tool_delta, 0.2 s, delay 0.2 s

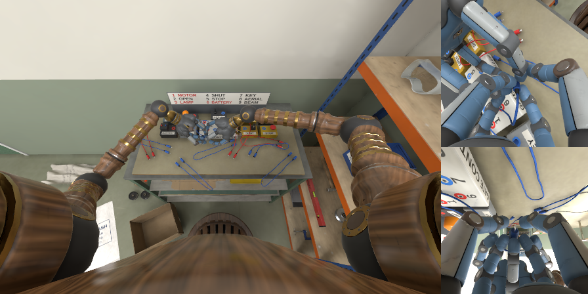R -66 772 506, -71 71 0, -50 -50 -71, 32, tips 0 -26 179, 25 0 179, 0 25 179, -26 0 179. L -93 759 508, 68 73 -5, -3 -4 -100, 59, tips 0 39 179, 8 0 177, 0 -39 179, -19 0 182. Base. Head 0 60. Camera 919, 0 87 50, 100 0 0

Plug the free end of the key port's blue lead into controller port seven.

R502498497500500500505t500499500i501500500m500505501r498501500 L500500500500500500499t500500500i487500492m500499500r514500493 B500500500 E501500
